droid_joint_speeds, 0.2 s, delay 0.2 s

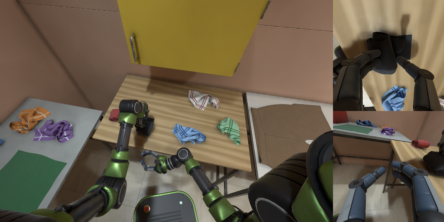R joints -18 -17 95 72 -80 -13, 367 80 800, 48 85 -21, 87 -42 26, 14, tips 0 -16 145, 12 15 147, -12 15 147. L joints -16 13 97 12 -72 162, 578 57 844, -1 0 -100, 83 -56 -1, 34, tips 0 26 145, 12 -26 146, -12 -25 146. Torso joints 600. Base. Head -9 54. Camera 105 -11 1595, 57 -9 -81, -15 -99 0

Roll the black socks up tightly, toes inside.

[0.00, 0.00, 0.00, 0.00, 0.00, 0.00, 0.89, 0.000, 0.000, 0.000, 0.000, 0.000, 0.000, 0.000, 0.000, 0.000, -0.02, 0.09, -0.08, -0.10, -0.28, 0.03, 0.69, 0.000, 0.000, 0.000, 0.000, 0.000, 0.000, 0.000, 0.000, 0.000, 0.000, 0.000, 0.000, 0.00, 0.00, 0.00]
